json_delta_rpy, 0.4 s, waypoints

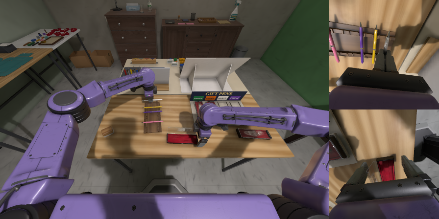R 386 -185 47, 0 0 -100, -100 2 0, 94. L 637 93 74, 14 1 -99, 99 7 14, 7. Base. Head 0 52. Camera 126 0 613, 62 0 -78, 0 -100 0

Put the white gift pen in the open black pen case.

{"right": {"position": {"x": -0.5, "y": -0.2, "z": 0.1}}, "left": {"position": {"x": -131.2, "y": -73.4, "z": 20.6}, "rotation": {"roll": -0.2, "pitch": 4.4, "yaw": -3.5}, "grip": 0.00}}
